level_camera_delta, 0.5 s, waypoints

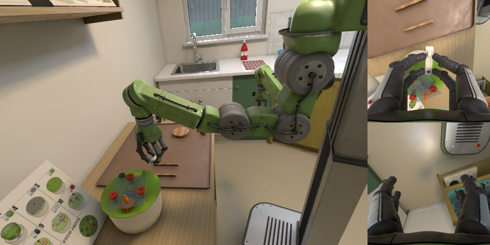R 423 612 1130, 0 100 0, -46 0 -89, 126, tips 18 -74 147, 18 74 147, -18 74 147, -18 -74 147. L -165 459 571, 0 100 0, 90 0 -43, 10, tips 19 13 145, 18 -12 146, -18 -15 146, -18 15 146. Base. Camera 647, -6 49 87, 99 12 0

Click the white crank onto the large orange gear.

R500500500i500500500m500500500r500500500 L456488403500446500490t500481491i500527486m500528486r500473486 B500500500
